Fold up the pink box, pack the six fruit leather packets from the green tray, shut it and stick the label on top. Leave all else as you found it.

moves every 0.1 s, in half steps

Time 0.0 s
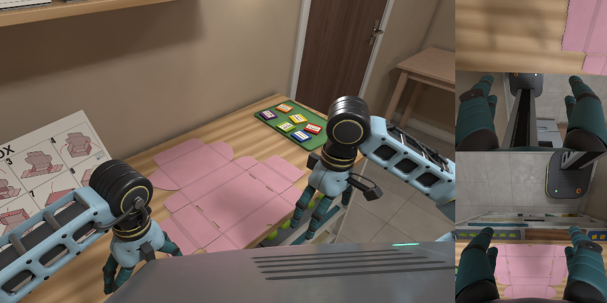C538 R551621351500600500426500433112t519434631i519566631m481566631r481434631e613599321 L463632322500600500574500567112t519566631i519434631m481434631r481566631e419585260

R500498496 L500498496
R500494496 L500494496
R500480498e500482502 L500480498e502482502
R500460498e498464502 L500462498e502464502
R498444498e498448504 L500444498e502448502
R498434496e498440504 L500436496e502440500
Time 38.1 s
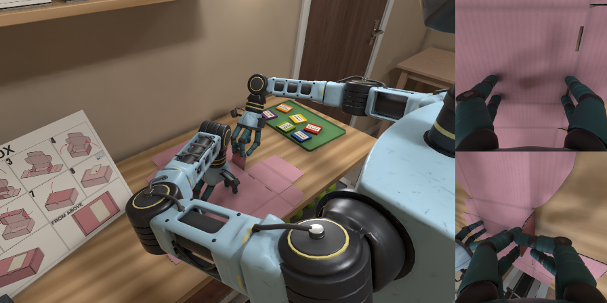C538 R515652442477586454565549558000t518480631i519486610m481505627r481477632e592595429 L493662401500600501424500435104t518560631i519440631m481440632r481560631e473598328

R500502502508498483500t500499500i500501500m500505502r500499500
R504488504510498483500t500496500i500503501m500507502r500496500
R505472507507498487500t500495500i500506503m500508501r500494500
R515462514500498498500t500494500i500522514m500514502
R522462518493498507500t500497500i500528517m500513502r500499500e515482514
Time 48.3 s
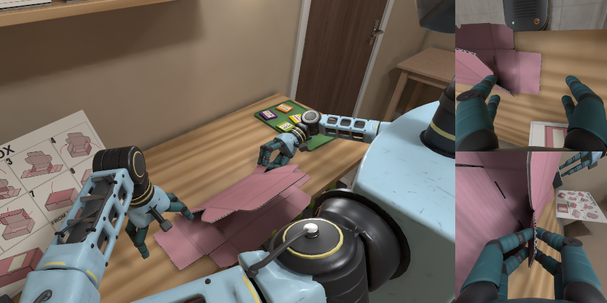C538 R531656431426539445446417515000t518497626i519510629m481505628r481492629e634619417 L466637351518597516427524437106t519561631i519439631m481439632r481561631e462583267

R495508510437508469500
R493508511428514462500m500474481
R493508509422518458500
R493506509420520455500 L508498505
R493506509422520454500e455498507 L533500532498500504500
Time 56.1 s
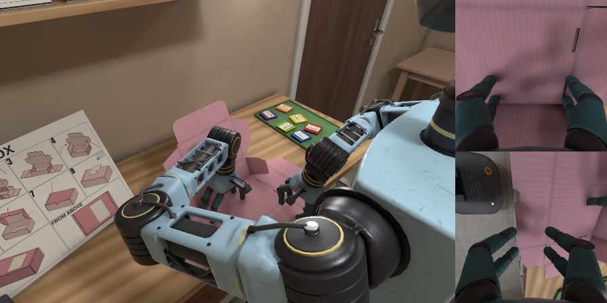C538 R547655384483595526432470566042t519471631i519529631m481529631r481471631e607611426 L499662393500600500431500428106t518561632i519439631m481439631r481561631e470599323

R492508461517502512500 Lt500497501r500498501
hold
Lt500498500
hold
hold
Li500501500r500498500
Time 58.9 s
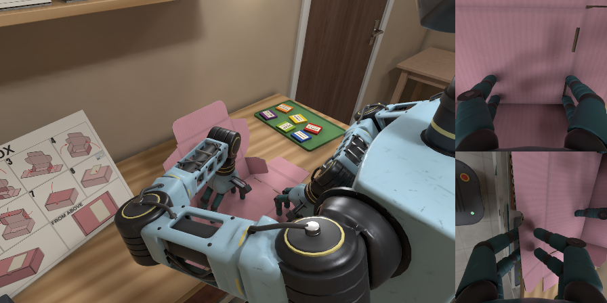C538 R542659383467588534437453562012t519482628i519510626m481511626r481483628e606612426 L499662393500600500431500428106t519561631i519439631m481439631r481561631e470599323

Rt500505500i500498501m500498501r500508499 Lt499498501
Ri500497500m500497500
Rt500505499i500496499m500496499r500509498 Lr500499501
Rt500505499m500496499
R498498498t500503499r500506498 Lm500500501
R495480508500500496500t500501500i500499500m500499500r500502500 L502512496
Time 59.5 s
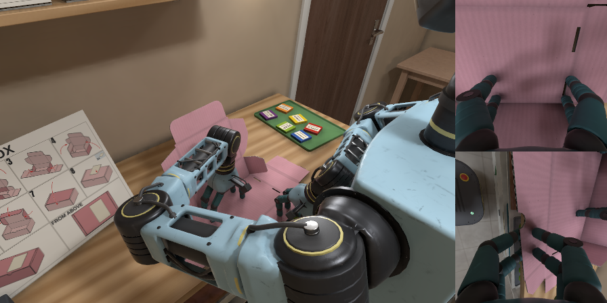C538 R543660383466588534438452562006t519487629i519509627m481509628r481487629e606612426 L499662394500600500431500428106t518561631i519439631m481440632r481560632e470599323

R488456519501502492500t500498500i500501500m500501500r500498500 L505518492502502500500
R485444531501504490500t500496500i500503500m500503500r500496500 L505522492m500500499r500500499
R484446539t500495500i500506500m500506500r500496499 Li500501500
R483454544498500498500t500493500i500511502m500511502r500494500
R481462548500498504500t500494501i500511503m500511503r500495500
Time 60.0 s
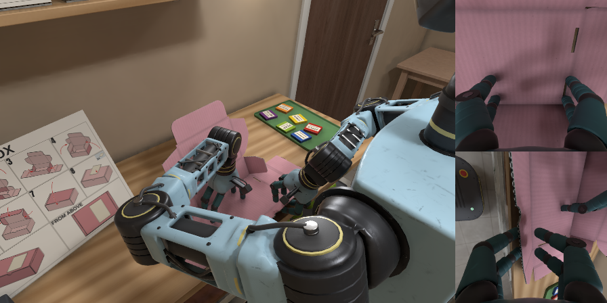C538 R540651389471589534436455563021t519477630i519514628m481515628r481477630e605608428 L499662393500600500431500428106t518561631i519438631m481439631r481561631e471599323

R477472550501496508500t500495501i500510503m500509503r500496501
R470480551505498513500t500497501i500504503m500504502r500498501 Lt501498501r500500501
R467490549509498513500t500508499i500492499m500491498r500511498 Li500502501
R465498545512498515500t500519495i500477492m500477492r500526492e511486507 Lm500500501
R466508539512500515500t500528490i500467483m500466483r500538483e506490505
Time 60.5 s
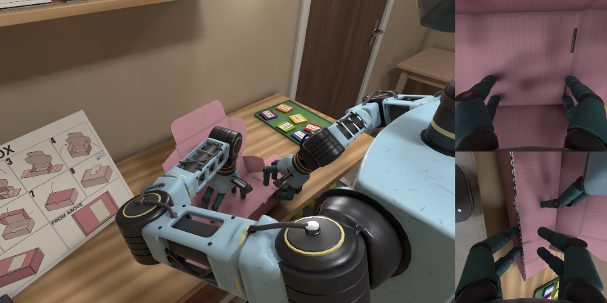C538 R535647398464586536439449560021t519476630i519513629m481513628r481479630e610604430 L499662394499600500431500428106t518561631i519438631m481439631r481561631e471599323

R468514533514500516500t500519493i500478488m500478488r500527488 L501516494500502498500
R473518525511500511500t500507499i500493498m500493498r500512496 Li500503501
R478520520509500509500t500489505i500524509m500522507r500486505 Lt501499500
R484518516507500507500m500521507r500486505 Lr500499500
R487518513t500488504
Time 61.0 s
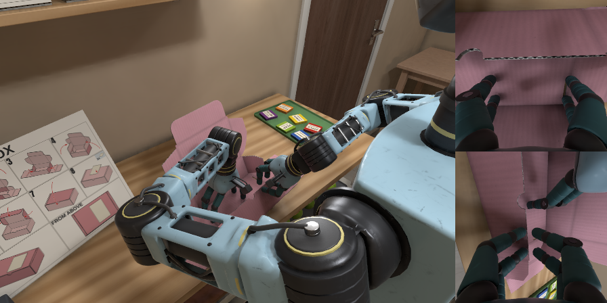C538 R529650404458580542443441556008t519485629i519509627m481510628r481487628e610604430 L499662393500600500431500428106t518561631i519438631m481439631r481561631e471599323

R491514507t500490503
Rt499489503 Lm500501500r500499500
Rt499488503r500497501 Lt501499501
Rt499487503
Rt500486503r500497501 Li500504502
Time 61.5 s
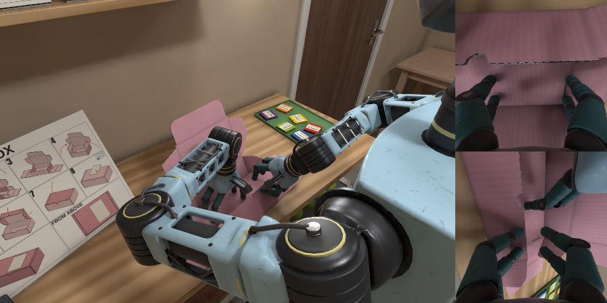C538 R528650405456579543444439556025t519482629i519522631m481523631r481478631e611604430 L500662393500600500430500428106t519561631i519438631m481439631r481561631e471599323

Rt500485503r500497501
Rt500485503r500497501
Rt500484503r500497501 Li500504501
Rt500483504r500497501
Rt500482504r500497501
Rt500482504r500497501
Rt500481503
R500514502t500481503 Lt501498500
Rt500480503
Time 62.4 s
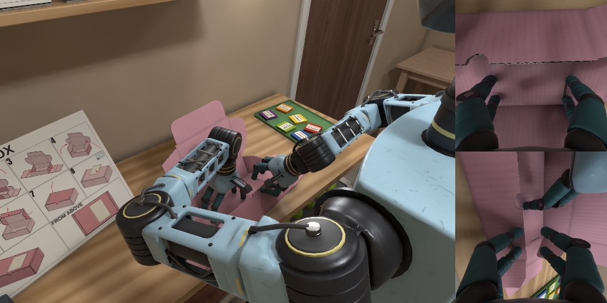C538 R528650405456579543444439556026t519480630i519523631m481523631r481477631e611604430 L500662393500600500430500428106t519561631i519438631m481439631r481561631e471599323

Rt500479503
Lt501498501r500498501
Rt500478503 L501516494
Li500505501
Rt500477503
hold
Rt500476503r500499501 Li500505502
hold
Rt500475502
hold
Rt500475502r500501500
Rt500474502
R502514502500498498500
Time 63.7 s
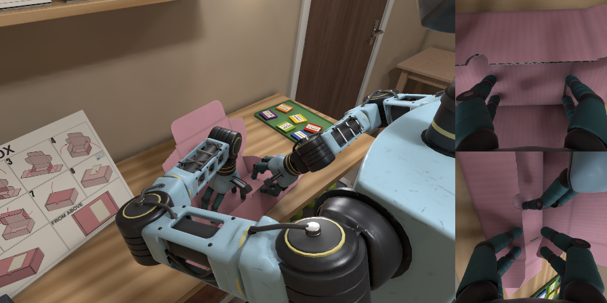C538 R528650405456579543444438556028t519479631i519523631m481523631r481475632e611604430 L499662393500600500430500428106t519561631i519438631m481439631r481561631e471599323

R504508504500492496500
R505504509500490496500t500473502
R503508510r500503499 Li500506502m500501501
R497510512t500488500 Lt500498501
R491512511504498500500t500513500 Lr500498501
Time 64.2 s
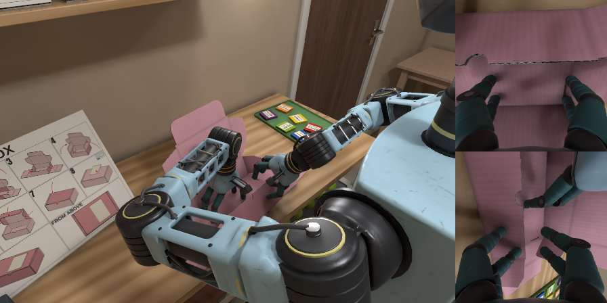C538 R528650406455580540441440554053t519453633i519523631m481523631r481476630e613603431 L499662393500600500430500428106t519561631i519439631m481439631r481561631e471599323

R491514511t500522498
Rt500525498r500501501
R491510509t500525497
Rt500521496 L501518494500502500500r500496500
Rt500516497
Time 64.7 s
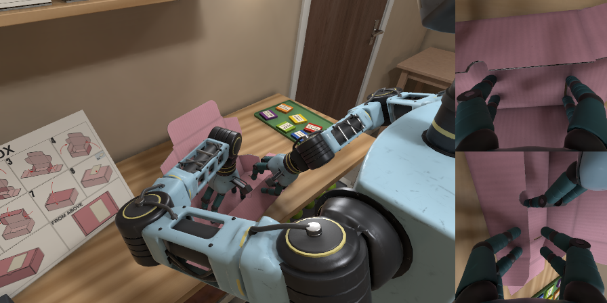C538 R528651407455580540440440553030t519477630i519523631m481523631r481477631e613603431 L499662393500600500431500428106t518561631i519439631m481439631r481562631e471599323

Rt500511498r500499500
Rt500501500 Lm500502500r500497501
R498500500500500500500t500495502 L498500500500500500500i500506501
Rt500492502
Rt500491502r500501500 Lt501498501
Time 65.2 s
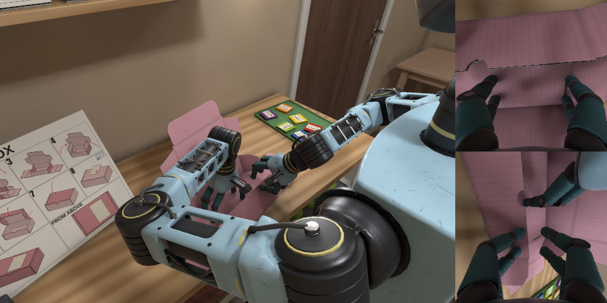C538 R528651407455580540440440553022t519485629i519523631m481523631r481476631e613603431 L499662394500600500431500428104t519561631i519440631m481439631r481560631e470599323

Rt500490503r500502500 Li500504501m500501500
Rt500490503 L500502498i500503501r500499501
R500506498t500489503r500503500 L500504498i500502501
R502510500502500500500t500488503r500501500 L502510496t500499500i500501501
R502516502t500487503 L503516494500502500500i500501500m500499500
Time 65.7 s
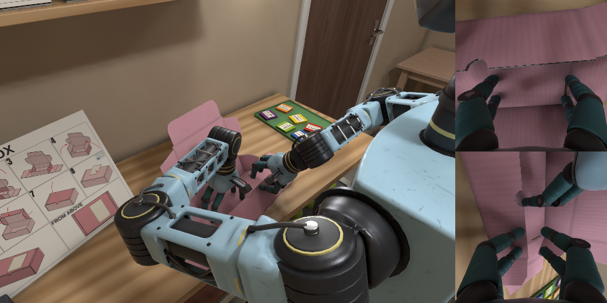C538 R527650407454579540441439553024t518483629i519523631m481523631r481477631e613603431 L499662394500600501431500428103t519561632i519442632m481440631r481560632e470599323

R502516502502500500500t500485503 L503518494i500501500r500499500
Rt500484503r500499500 Lt500499500i500499500r500500499
Rt500483503
Rt500482503 Lr500501500
R502512500t500480503 Lt500499500
Rt500479504r500499501
